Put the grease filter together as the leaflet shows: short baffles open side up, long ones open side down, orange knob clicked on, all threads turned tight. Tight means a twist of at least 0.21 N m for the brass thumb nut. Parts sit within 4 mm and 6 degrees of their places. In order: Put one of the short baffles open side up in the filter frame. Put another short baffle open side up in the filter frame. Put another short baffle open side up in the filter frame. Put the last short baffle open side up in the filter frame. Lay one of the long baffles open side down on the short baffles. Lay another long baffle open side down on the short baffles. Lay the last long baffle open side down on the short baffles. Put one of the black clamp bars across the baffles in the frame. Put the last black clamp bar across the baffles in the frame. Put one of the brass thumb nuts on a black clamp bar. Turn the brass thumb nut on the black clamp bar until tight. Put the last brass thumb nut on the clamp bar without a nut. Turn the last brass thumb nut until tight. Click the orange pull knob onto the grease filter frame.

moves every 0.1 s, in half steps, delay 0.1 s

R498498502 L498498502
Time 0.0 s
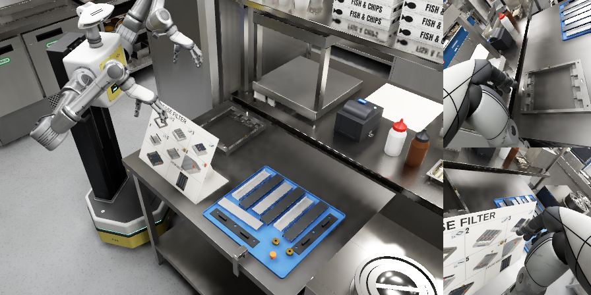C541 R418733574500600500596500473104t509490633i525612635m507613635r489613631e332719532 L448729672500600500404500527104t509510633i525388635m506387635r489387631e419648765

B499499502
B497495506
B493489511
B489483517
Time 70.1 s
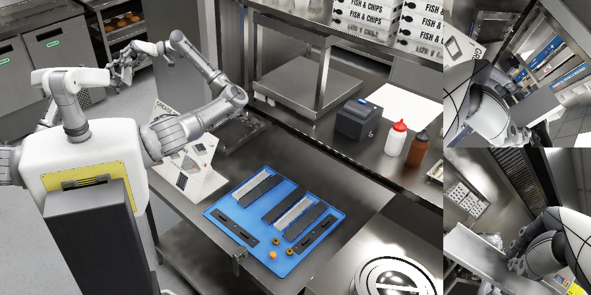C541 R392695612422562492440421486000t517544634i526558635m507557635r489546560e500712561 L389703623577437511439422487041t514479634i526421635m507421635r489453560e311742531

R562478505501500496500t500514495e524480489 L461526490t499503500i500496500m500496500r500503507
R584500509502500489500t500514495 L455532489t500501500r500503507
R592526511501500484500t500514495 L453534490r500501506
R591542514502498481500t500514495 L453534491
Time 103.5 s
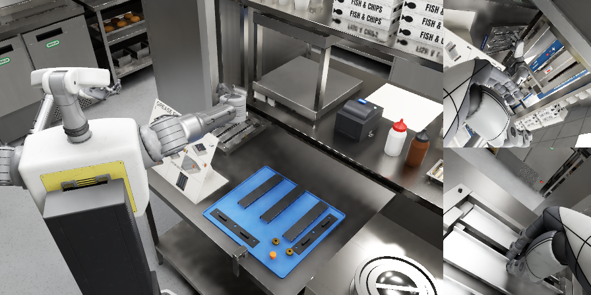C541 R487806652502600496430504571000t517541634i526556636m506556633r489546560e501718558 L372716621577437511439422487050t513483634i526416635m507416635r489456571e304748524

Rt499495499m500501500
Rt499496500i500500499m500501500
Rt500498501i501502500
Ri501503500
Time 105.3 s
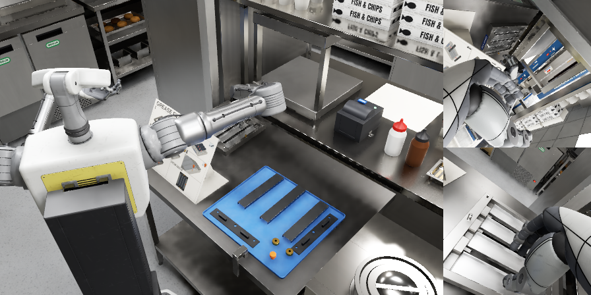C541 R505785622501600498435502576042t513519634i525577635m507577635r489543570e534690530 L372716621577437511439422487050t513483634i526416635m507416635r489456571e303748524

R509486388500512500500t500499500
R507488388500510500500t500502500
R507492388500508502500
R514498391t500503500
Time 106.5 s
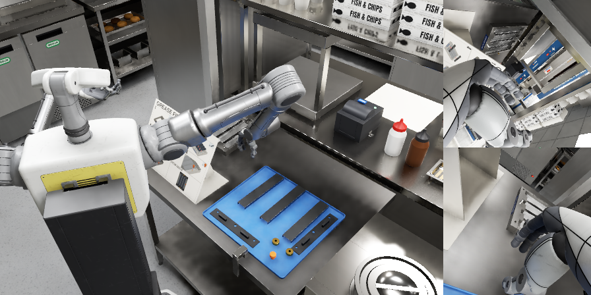C541 R516783569501600498440502580048t513518634i525583636m507583635r489543571e540660501 L372716621577437511439422487050t513483634i526416635m507416635r489456571e304747524

R538514398500490500500
R536520400500490502500
R533528413500492500500
R527536427500494500500
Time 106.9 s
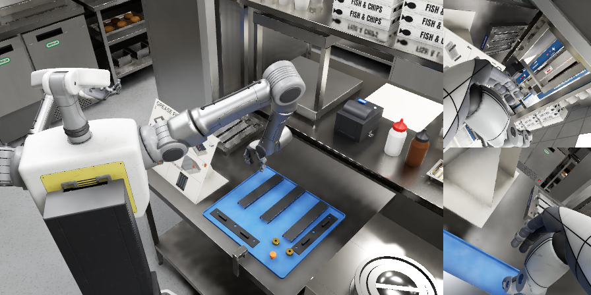C541 R524786548500600499434501575048t513518634i525583636m507583635r489543571e539655498 L372716621577437511439422487050t513483634i526416635m507416635r489456571e304747524

R518540449
R510538469
R503524485
hold
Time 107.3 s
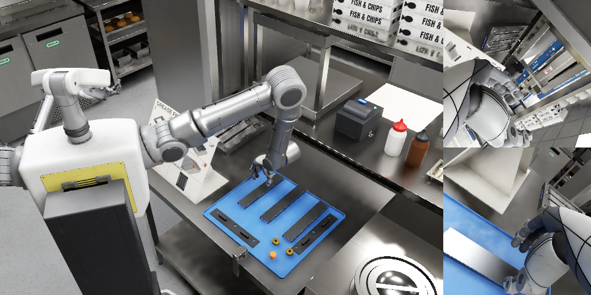C541 R529795537500600500432500574048t513518634i525583636m507583635r489543571e541661499 L372716621577437511439422487050t513483634i526416635m507416635r489456571e304747524

hold
hold
hold
hold
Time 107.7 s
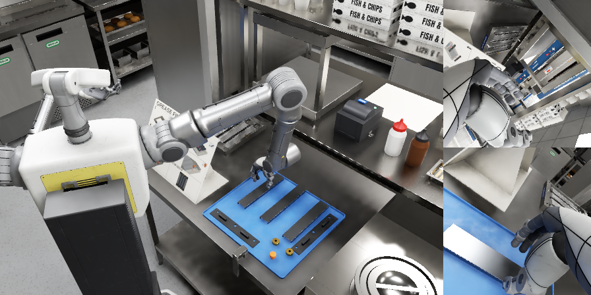C541 R529796537500600499432501574048t513518634i525583636m507583635r489543571e541661499 L372716621577437511439422487050t513483634i526416635m507416635r489456571e304747524

R500500500
hold
R498498498
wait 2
R498510498
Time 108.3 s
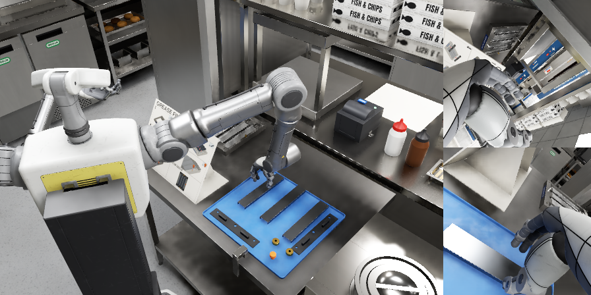C541 R529796537500600499432501574048t513518634i525583636m507583635r489543571e541662499 L372716621577437511439422487050t513483634i526416635m507416635r489456571e304747524

R496524499
R498530498502500500500
R498528498
R497522496
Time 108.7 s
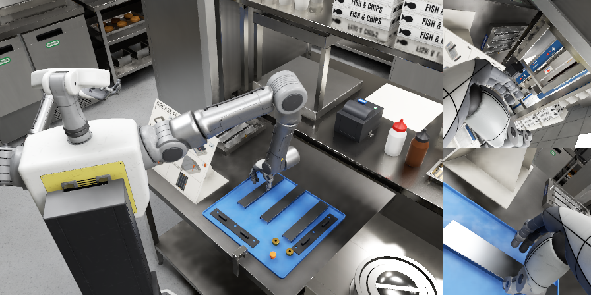C541 R529801537500600500432500574048t513518634i525583636m507583635r489543571e542666500 L372716621577437511439422487050t513483634i526416635m507416635r489456571e304747524

R497518496
R500514498
R500514498
R498508498
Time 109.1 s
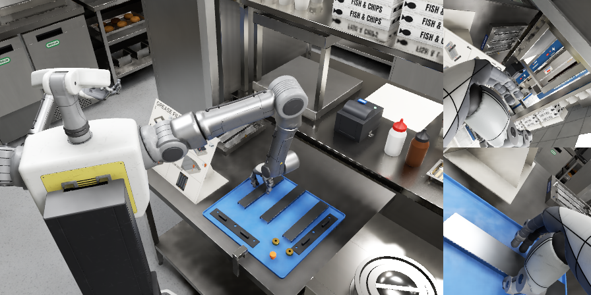C541 R529805537500600500432500574048t513518634i525583636m507583635r489543571e543670501 L372716621577437511439422487050t513483634i526416635m507416635r489456571e304747524

R498502498
hold
hold
Rt500502500i500498500m500498500
R499500496t501505500i500495500m500495500
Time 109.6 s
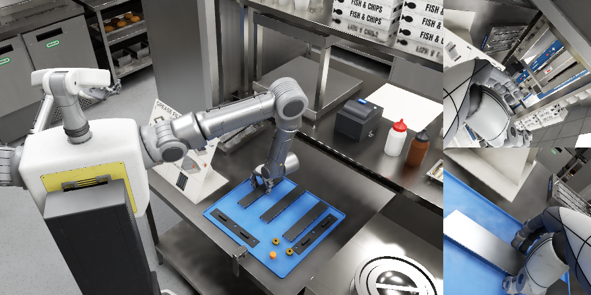C541 R529807537500600500432500574048t513519634i525583636m507583635r489543571e543672502 L372716621577437511439422487050t513483634i526416635m507416635r489456571e304747524

hold
Rt501504500i500495500m500495500
R498498498t500499500i500495500m500495500
Rt500504499i500498499m500499499
Rt501512498i500497499m500497499r500500498
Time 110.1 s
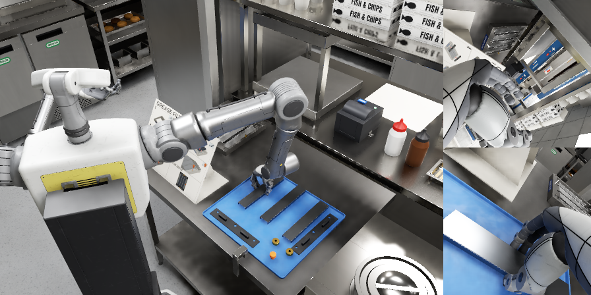C541 R529807537500600500432500574040t514521634i525577636m507577635r489543571e543672502 L372716621577437511439422487050t513483634i526416635m507416635r489456571e304747524

R498492498t502519496i500495499m500495498r500500497
R496464503t501518497i499492499m499493498r500500497
R496434509t501517496i499490498m499491497r500500497
R500418529t501516497r500500497
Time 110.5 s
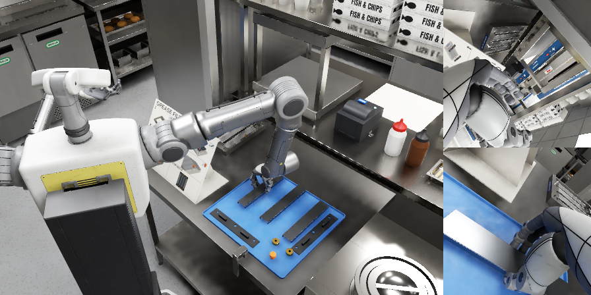C541 R529804538500600500432500574037t514524634i526578636m507578635r489543569e543669501 L372716621577437511439422487050t513483634i526416635m507416635r489456571e304747524

R504418550500498502500t501516497r500500497
R512440577t501517496r500501497
R518466596500498500500t501517496i499491498m500492498r500501497
R516486605t501517496r500501497
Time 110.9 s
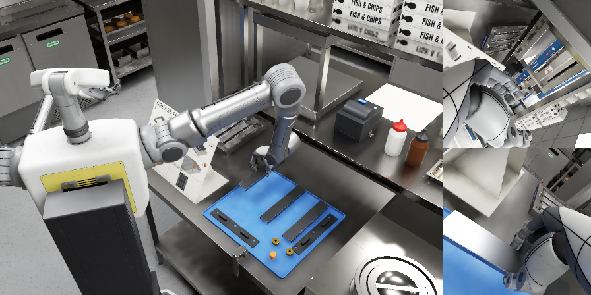C541 R530788549500600500432500573037t514524634i526577635m507577635r489544565e540658499 L371716621577437511439422487050t513483634i526416635m507416635r489456571e304747524

R509494609t501517496r500501497
R494496608t501517496
R481494606t501517496r500501499
R471494604502502502500t501517496r500502499
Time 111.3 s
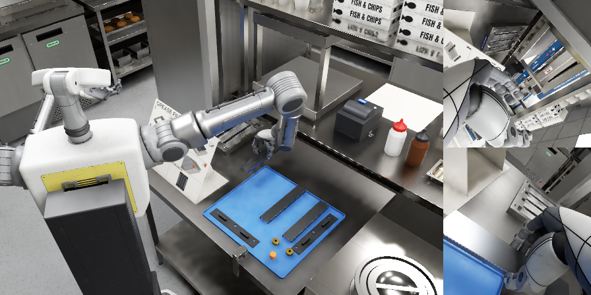C541 R532787573500600499431501572037t514524634i526577635m507577635r489545561e542668503 L372716621577438511439422487050t513483634i526416635m507416635r489456571e304747524

R465496604502504502500t501517496e495562552
R460498602t501517496e487556562
R456496601500502500500t501517496e480550568
R451498598t501517496e473546573
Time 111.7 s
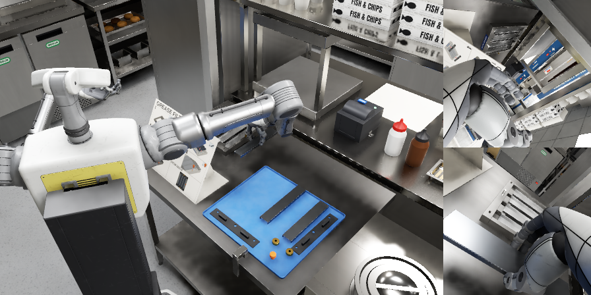C541 R525787596499600500432500574037t514524634i526577635m507577635r489547560e541681513 L372716621577437511439422487050t513483634i526416635m507416635r489456571e303747524

R447496597502502500500t501517496
R444496594t501517496
R441496590t501517496
R437496587t501517496
